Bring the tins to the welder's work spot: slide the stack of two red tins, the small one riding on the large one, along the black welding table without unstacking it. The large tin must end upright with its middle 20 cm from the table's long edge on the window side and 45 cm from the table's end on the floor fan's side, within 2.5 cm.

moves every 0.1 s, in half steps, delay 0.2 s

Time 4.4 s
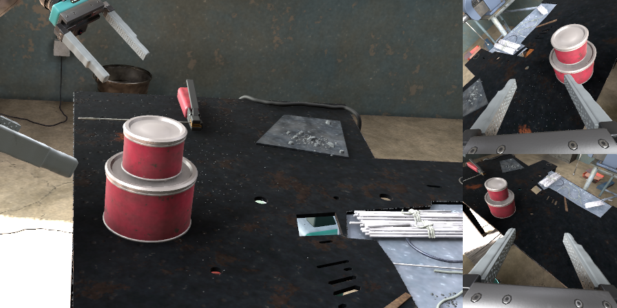C524 R468565385559555559572498430080e384565316 L470586515574553459439528426080e376596518

hold
L501502494501500502500
L502504489502500506500
L505508478503502512500
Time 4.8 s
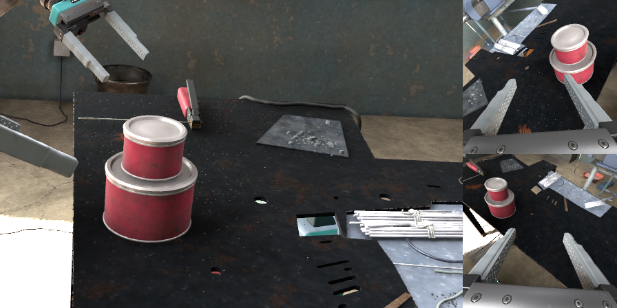C524 R468565385559555559572498430080e384565316 L470586515574553459439528425080e376596518

L507512464503504519500
L507516450505504526500
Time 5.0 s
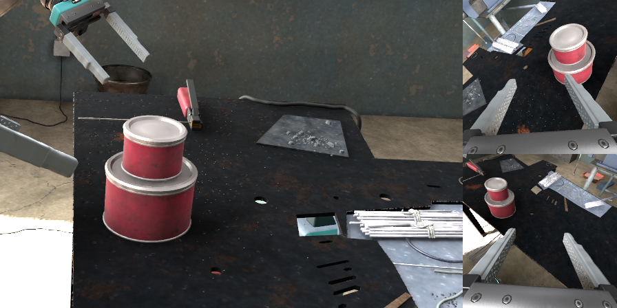C524 R468565385559555559572498430080e384565316 L470587513573555459438526426080e377596518

L508518442505504530500
L503516443505506530500
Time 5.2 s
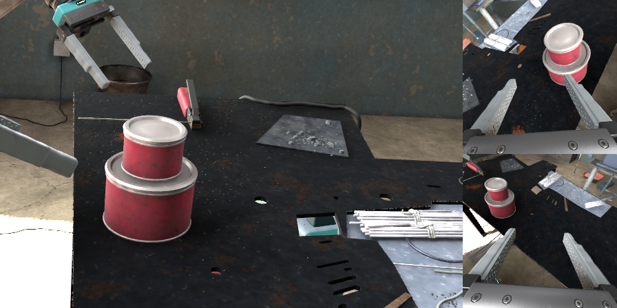C524 R468565385559555559572498431080e384565316 L471589509567562459435522427080e378594521

L500512450506504527500
L499508462506502520500
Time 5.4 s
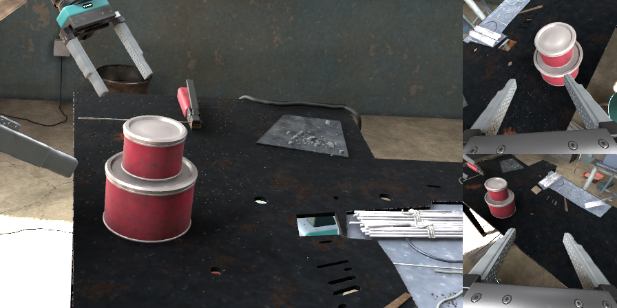C524 R468565385559555559572498430080e384565316 L472591502559570460432516429080e382590525

L499506477503502512500
L500504488502502506500
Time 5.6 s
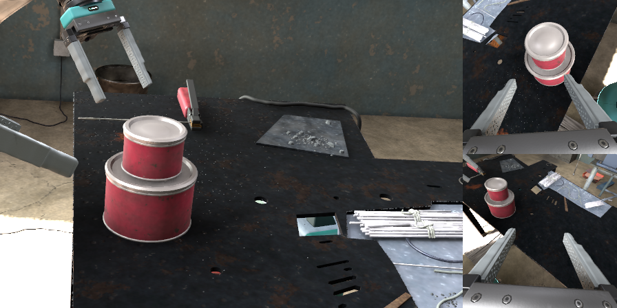C524 R468565385559555559572498430080e384565316 L472592497551576461430512430080e386586528

hold
hold
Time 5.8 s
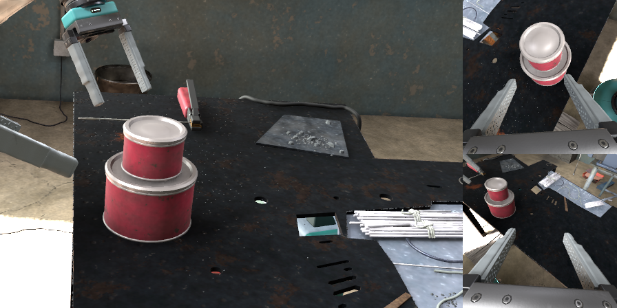C524 R468565385559555559572498431080e384565316 L472592495548578461429510431080e388584530

L502500499
L506506494499500503500
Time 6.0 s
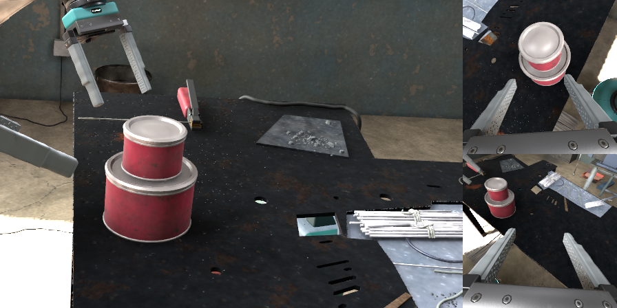C524 R468565385559555559572498431080e384565316 L472592495548579461428509431080e389583531

L512518485500500507500
L521536474503502512500
